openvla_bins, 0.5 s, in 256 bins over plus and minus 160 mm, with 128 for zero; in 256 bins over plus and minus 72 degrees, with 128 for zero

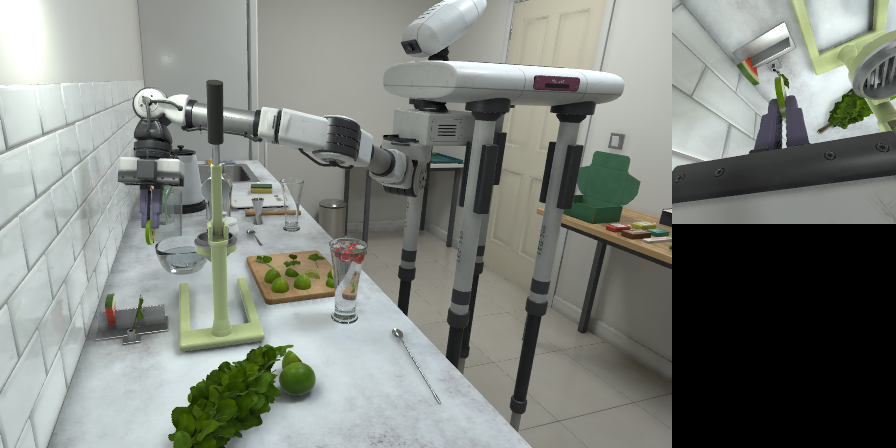R -357 -3 859, -1 100 -6, 99 2 12, 7. Base. Camera 1376, 4 -95 -30

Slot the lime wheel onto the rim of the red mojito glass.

193 76 148 128 180 142 18 128 128 128
